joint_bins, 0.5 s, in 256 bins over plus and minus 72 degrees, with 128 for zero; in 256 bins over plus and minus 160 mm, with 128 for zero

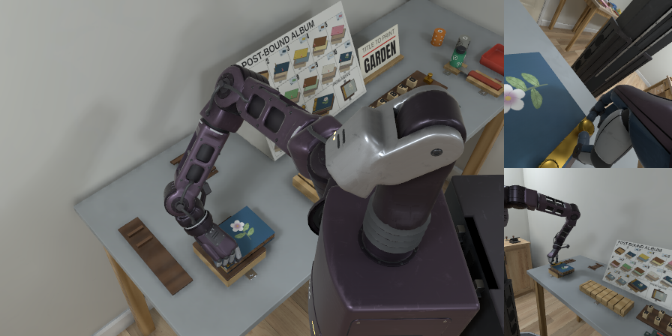R joints 71 62 -124 96 -67 59 50, 269 -284 865, 0 0 -100, -84 55 0, 8, tips 15 24 90, 15 52 92, 5 37 56, -9 35 49, -18 34 45. Torso joints 804. Base. Camera 214 313 1895, -1 -64 -77, -100 2 0

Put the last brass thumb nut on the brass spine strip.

127 128 128 127 129 127 128 0 128 128 128 128 128 128 128 128 128 128 128 128 128 128 128 128 128 128 128
